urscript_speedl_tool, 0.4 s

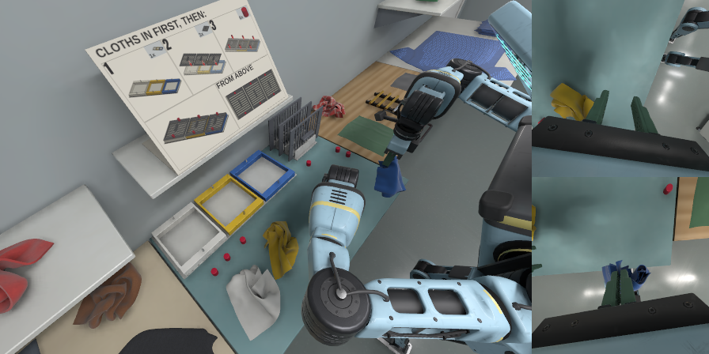R 342 584 534, -8 99 7, 58 -1 81, 4. L 152 689 383, 0 100 -1, 72 -1 -69, 40. Base. Camera 821, -7 76 65, 100 9 0

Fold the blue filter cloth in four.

speedl(in_tool([-0.039, -0.021, -0.085, 0.04, -0.12, -0.61]), a=5) # right
rq_move(250) # right
speedl(in_tool([0.000, 0.000, 0.000, 0.00, 0.00, 0.00]), a=5) # left
rq_move(161) # left
set_base([0.000, 0.000, 0.000])
